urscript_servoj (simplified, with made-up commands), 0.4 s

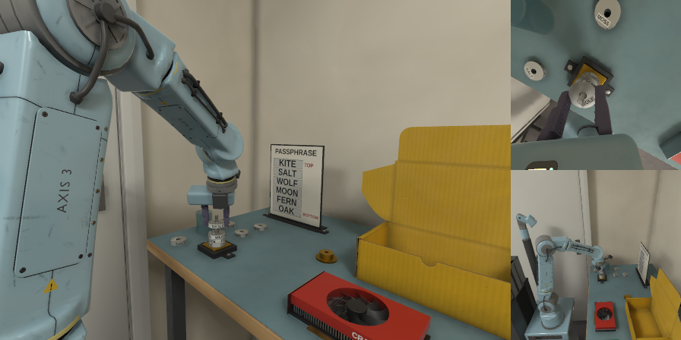R joints -1 4 24 115 -7 52 142, 436 187 928, 21 22 -95, 71 -71 0, 36. Torso joints 319. Base. Camera 74 -295 1125, 69 71 -12, 72 -69 1
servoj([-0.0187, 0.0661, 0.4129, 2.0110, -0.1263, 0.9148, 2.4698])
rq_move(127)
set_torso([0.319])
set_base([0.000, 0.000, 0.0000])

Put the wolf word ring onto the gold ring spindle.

servoj([-0.0241, 0.0840, 0.4117, 2.0453, -0.1138, 0.8528, 2.4888])
rq_move(73)
